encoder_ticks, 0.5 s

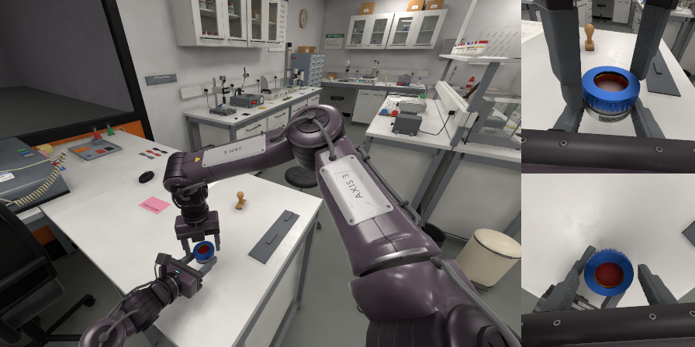R joints 115 28 -128 85 -66 24 -8, 556 -192 99, 0 0 -100, -45 -89 0, 74. L joints 32 10 -50 81 -28 -9 -150, 556 -192 61, 39 -88 -28, -91 -41 0, 55. Torso joints 769. Base. Camera 127 -59 604, 66 -55 -51, -64 -77 0
3361,2363,591,3018,1296,2321,1957,74,2413,2158,1479,2966,1733,1950,343,55,769,0,0,2048

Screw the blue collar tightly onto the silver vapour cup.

3363,2361,586,3017,1299,2326,1587,50,2412,2158,1479,2966,1734,1951,342,39,769,0,0,2048
